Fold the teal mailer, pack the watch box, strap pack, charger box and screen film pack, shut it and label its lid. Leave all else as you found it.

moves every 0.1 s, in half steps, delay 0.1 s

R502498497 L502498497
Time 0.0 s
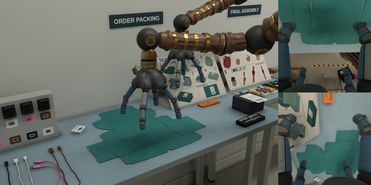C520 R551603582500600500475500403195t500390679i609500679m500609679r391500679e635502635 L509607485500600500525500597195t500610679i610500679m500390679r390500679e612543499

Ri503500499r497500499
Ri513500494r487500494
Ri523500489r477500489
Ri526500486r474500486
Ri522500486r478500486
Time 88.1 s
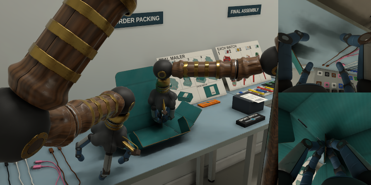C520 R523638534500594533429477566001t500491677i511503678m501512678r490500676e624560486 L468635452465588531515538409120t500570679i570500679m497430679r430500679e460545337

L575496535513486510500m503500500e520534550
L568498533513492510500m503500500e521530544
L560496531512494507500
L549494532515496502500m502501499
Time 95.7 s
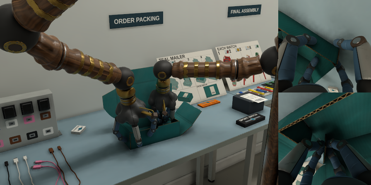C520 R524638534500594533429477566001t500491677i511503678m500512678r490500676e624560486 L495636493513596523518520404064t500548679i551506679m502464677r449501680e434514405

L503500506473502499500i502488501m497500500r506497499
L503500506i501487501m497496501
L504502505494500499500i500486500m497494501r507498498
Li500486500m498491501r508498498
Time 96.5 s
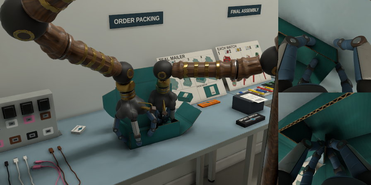C520 R524638534500594533429477566001t500491677i511503678m500512678r490500676e624560486 L495636493515598511515509401073t500548679i550502679m500455678r449500680e436510413

L499500497502518501500t500495500i494496500m499504501r503500499
L495500488506538501500t500495500i493498499m500505500r503500499e492478507
L492498482508544502500i493500499r502499499e487474502
L492494482509542500500t500498499i494501498m500505498r506498498e486476497
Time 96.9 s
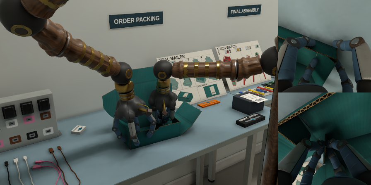C520 R524638534500594533428477566001t500491677i511503678m500512678r490500676e624560486 L495636491516598511495512401067t500543679i548500680m500456680r449502679e435508413

L491492483509536496500t500492497i486500495m499514495r515498496e484480487
L492492486510528494500t500486494i480500492m499522491r523499492e485484482
L491492491511518492500t500485494i479500491m499523490r526499491e486490476
L495490493511510488500t500490497i486500495m499516494r521498493
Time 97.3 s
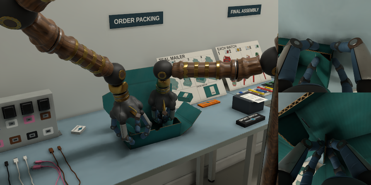C520 R524638534500594533429477566001t500491677i511503678m500512678r490500676e624561486 L492634489522597514472520406044t500532675i532500674m501469675r458503677e431503411

L495484497514506478500t500512505i514499506m498484506r499496503
L492478502516504468500t500517507i518498508m498477509r496495504
L487478507516502468500t500514505i520498507m497474508r495494504
L485484510512500475500t500504501i507499502m498483504r497493502
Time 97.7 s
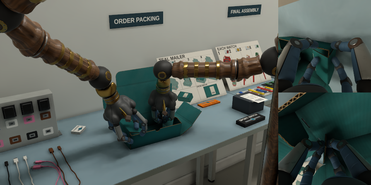C520 R524638534500594533429477566001t500491677i511503678m500512678r490500676e624560486 L491630488539589523473535410063t500541679i542500679m501459679r458504679e427504399

L485492519506500485500i499500499r499493500
L483498531i496500498m499497500e510520503
L482500540i496500499m499501500r501496499e511512525
L483500543m500504499e512510532
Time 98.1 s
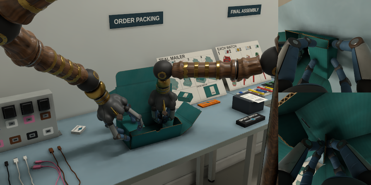C520 R524638534500594533429477566001t500491677i511503678m500512678r490500676e624561486 L486629495547584527477541412075t500542679i544500679m499448681r456499680e429510394

L485500540m500507499r502498499e512508532
L490504534500500504500i495498499m501508498e511502534
L499510522495500513500i496500499m501507498r502498499
L505518512490500522500i495500499r502497499
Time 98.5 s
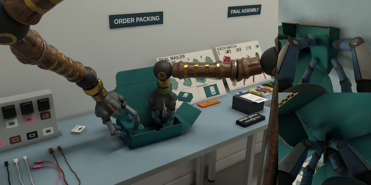C520 R524638534500594533429477566001t500491677i511503678m500512678r490500676e624560486 L484629501544586525476538411067t500542679i545499680m500455679r457500679e430509401

L510526508487498532500
L510538506483498539500i493502499r502497499e527472591
L508550502482498540500i496504499r502498499e539496586
L505562498482498540500t500495498i491506498m499504500r507500497e547506588
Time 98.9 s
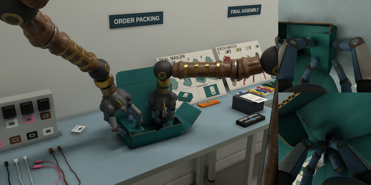C520 R524638534501594533428477566001t500491677i511503678m500512678r490500676e624560486 L484630503528594518471526408064t500543679i547494678m501459676r457500679e431501413

L505574496480500539500t500493498i490507499m499504501r509500497e556524584
R498504503500500500500 L498504503500500500500i489509501m499504503e500500500
L496502500502500492500t500491497i489510502m499504504r510498497
Lt500491497i490507499m499505501r509498497
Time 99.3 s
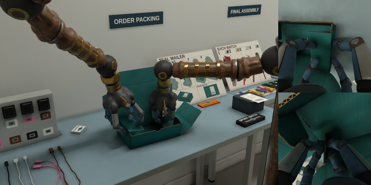C520 R523638534500594534428476565001t500491677i511503678m500511678r490499676e624560486 L483629504524596517471524407058t500540678i543495677m500462676r462501677e433499417

L508508498t500493498i490504498m500506499r508498498
Lt500492497i488504497m500507498r509497497
Lt500491497i487504497m500508498r510497497
L507508492506502497500i486504497m500509498r512497496
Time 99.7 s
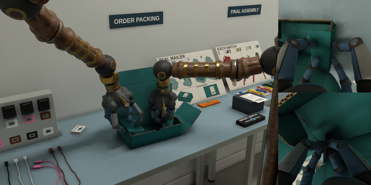C520 R523638534500594534428476566001t500491677i511503678m501511678r490499676e624560486 L484629504522596516470522407055t500539678i542496677m500465675r463503677e433498418

L507506488515502485500m499507498
L507506483518502480500t500494498i493505499m499499501r508497497
L510502483519504478500t500498500i500506501m499493503r504497499
L511502488515504485500t500502501i505506502m500492503r501497500
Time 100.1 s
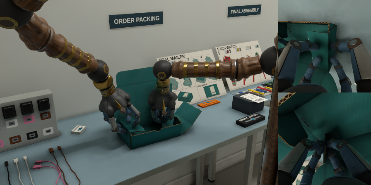C520 R523638534500594534428476566001t500491677i511503678m500511678r490499676e624560486 L484629502533591525472535411046t500535677i534495676m500470675r465503677e430502408

L509502496t500503501i505504502m500494502r499497500
L510502499t500504501i505503502m500495502r498497501
Li505502501
Lt500507500i494502501m500507501r500495502
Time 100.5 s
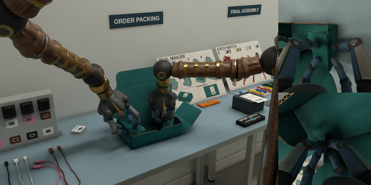C520 R523638534500594534428476566001t500491677i511503678m501511678r490499676e624560486 L484629501537588529473540413056t500538678i538498677m500462678r462504677e429506401

Lt500524502i492503501m500508501r501492502
Lt500525502i492505501m500508501r504489502
Lt500525501i492506501m500508501r506486501
Lt500516500i492507501m500508501r508486500
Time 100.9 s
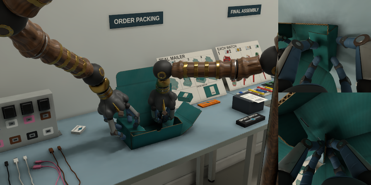C520 R523638534500594534428476566001t500491677i511503678m501511678r490499676e624560486 L484628501537588529473540412073t500561680i536499680m500469679r461503680e429506401

Lt500509499i491508500m500508500r508487497
Lt500503500i488510498m500508500r508487495
hold
Li494501496m500509499r502498497
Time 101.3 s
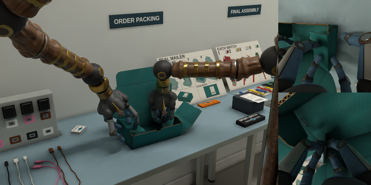C520 R523638534500594534428476566001t500491677i511503678m501511678r490499676e624560486 L484628501538588529474540412076t500573679i534500682m500477680r461502681e429506401

Li496500497r503496497
Lm501508499r505494496
Li497499497m500508499r506491496
Li499500499m500509499r508488497
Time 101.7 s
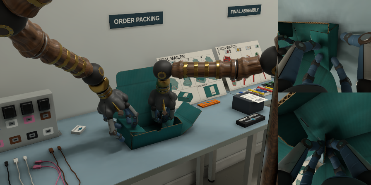C520 R523638534500594534428476566001t500491677i511503678m501511678r490499676e624560486 L484628502537588530473541413072t500572680i530500679m501481681r461503678e429506401

Lm498512496r510487498
L513510484499496497500e502506497
L519512474502492497500
L522512469503488495500i501500501m497502498r503501500
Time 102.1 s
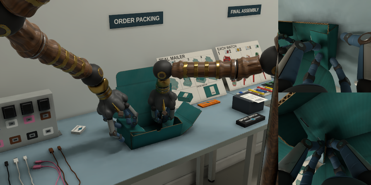C520 R523638534500594534428476566001t500491677i511503678m500511678r490499676e624560486 L484628500537587532477543413073t500572680i529500678m501480683r460497680e428506399

L524510470501486494500m496502498r507507499
L521508475498484495500m497502497r511513496
Rm500467476 L516506484497480496500r512512495
L515506490496476495500m498504498r509507495
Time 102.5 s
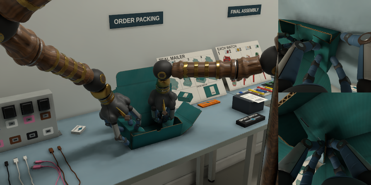C520 R523638534500594534428476566001t500491677i511503678m501511678r490499676e624560486 L487628496536585539489546412078t500572680i530500679m498475683r465505678e427508391

L512504491497474494500m498504498r504498497
L509502491497474494500
L507502495498476495500
L505502498498476495500
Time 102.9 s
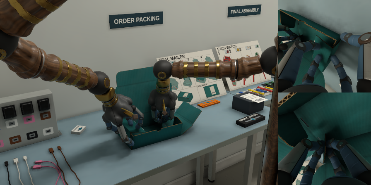C520 R523638534500594534428476566001t500491677i511503678m501511678r490499676e624560486 L488628495532584545508545411079t500572680i530500679m499474683r467507676e430516382

L506500501499474493500
L505500503499474493500e524542470
L504502505499476493500
L504502505500484496500
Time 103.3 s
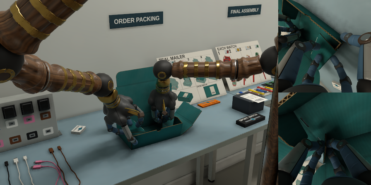C520 R523638534500594534428476566001t500491677i511503678m501511678r490499676e624560486 L488628496528582550526544414076t500572680i530500679m501477682r467506676e435525374

Lr494490504
Lm496501499r493487504
Lr493487504
Lm497501499r494489503
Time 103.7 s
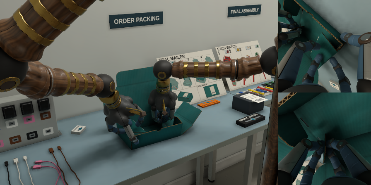C520 R523638534500594534428476566001t500491677i511503678m501511678r490499676e624560486 L489628497527581552531544416075t500572680i530500679m500478681r461496680e437529371

Lt500473499m497501499r497496502
Lt500472498m497501498r502505499
Lt500475498m497502498r505509498
Lt500490498m495504497r507514497
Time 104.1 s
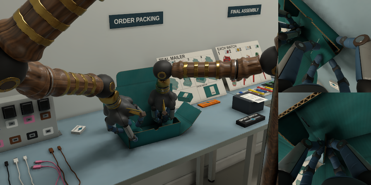C520 R523638534500594534428477566001t500491677i511503678m500511678r490499676e624560486 L488628497526581552531544415058t500554680i530500679m499476681r458493681e437529371

Lt500496499m494503498r509513496
Lt500497499m494501499r511513495
hold
hold
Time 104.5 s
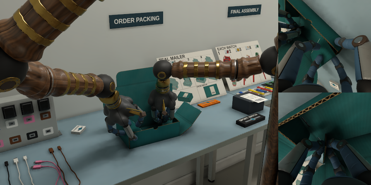C520 R523638534500594534428477566001t500491677i511503678m500511678r490499676e624560486 L489628497526581552531544415056t500553680i530500679m497477680r462507679e437529371

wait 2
R504512497 L503498504
R505516496 L502500505498498499500
R505516496 L500504509487498502500
L500508512475498504500
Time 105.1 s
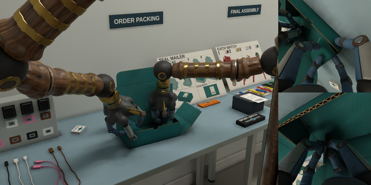C520 R524638534500594535429476566001t500491677i511503678m500511678r490499676e624560486 L488629497526583549531541414055t500553680i530500679m497478679r463509678e437528374

R504516497 L499510513469498506500
L498512515469498506500r499489502
L499514513470500509500m496499500r496487503
L500514512473502508500m496500499r495487504
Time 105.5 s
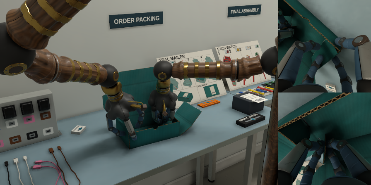C520 R524638534500594535428476566001t500491677i511503678m500511678r490499676e624560486 L488630499522592532531524408055t500553680i530500679m497479679r463506678e436525386

L500510509483502506500m496501498r496486502
L499506506494500503500r500489500
Lm497500499r504495498
hold
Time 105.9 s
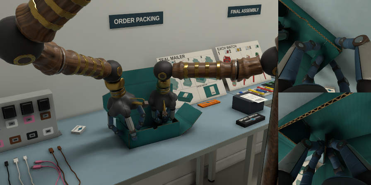C520 R524638534500594535428476566001t500491677i511503678m500511678r490499676e624560486 L488632499520596521529515406055t500554679i530500679m496479677r458490681e437522397

L496504503499500502500
L499508506490500506500
L501514507479502509500e516484571
L500520509474502510500r504511499
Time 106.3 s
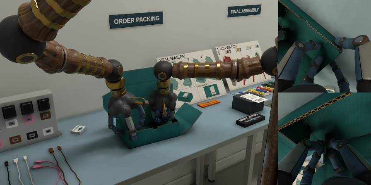C520 R524638534500594535429476566001t500491677i511503678m500511678r490499676e624560486 L488633499517598513528508404055t500553679i530500679m496479677r460490680e438520404

L500522509475502509500m497500499r506513497
L500516504484502505500r508513496
L499506502494500503500m497499499r510513495
Lm497499499r510510496
